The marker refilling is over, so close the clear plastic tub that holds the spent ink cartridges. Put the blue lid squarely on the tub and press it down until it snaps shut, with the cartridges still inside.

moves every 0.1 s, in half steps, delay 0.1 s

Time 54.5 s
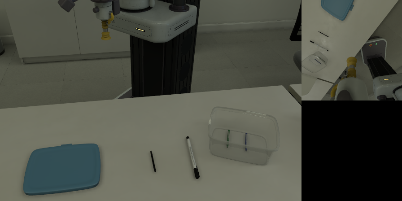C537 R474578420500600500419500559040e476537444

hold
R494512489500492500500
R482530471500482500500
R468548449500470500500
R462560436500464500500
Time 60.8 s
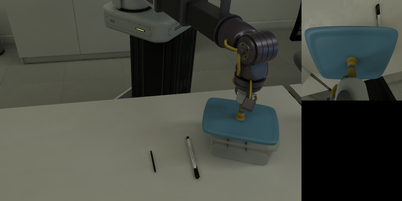C537 R561620394500600500400500503000e551572417

hold
hold
hold
hold
R503506508
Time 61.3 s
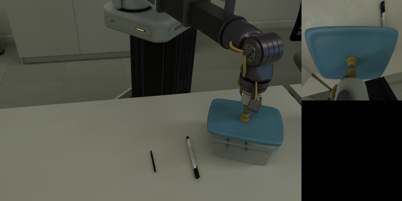C537 R562620394500600500400500503000e552572417

R509514515
R509520517
R506522511
R503520506
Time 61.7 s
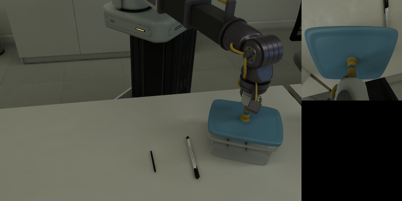C537 R563623396500600500400500503000e553575419

R502518502
R500516500
R500514500
R500512500
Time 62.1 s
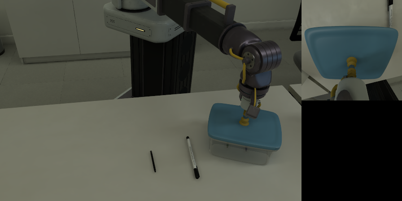C537 R564627396500600500400500503000e553578419

R500508500
R500504500
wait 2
R500508500
R500518500
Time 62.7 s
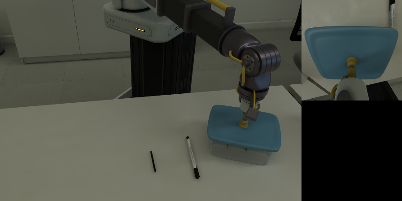C537 R564628396500600500400500503000e553579419

R500526500
R500530500
R500528500
R500526500
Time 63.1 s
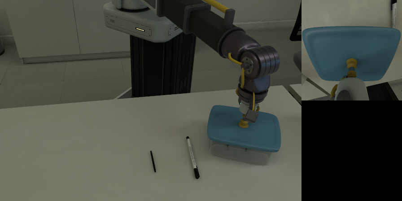C537 R564630396500600499400500503000e553581419

R500524500
R500524500
R500526500
R500526500
R500526500
hold
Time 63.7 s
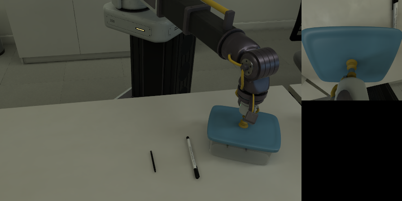C537 R564630396500600499400500503000e553582419

hold
R500508498500500500530
R500510500
R500504500
R500496500
R500488500
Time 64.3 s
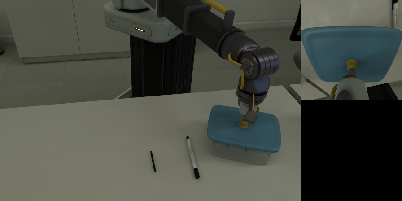C537 R564630396500600499400500503040e553581419

R500478500
R500470500
R500458502
R497444507
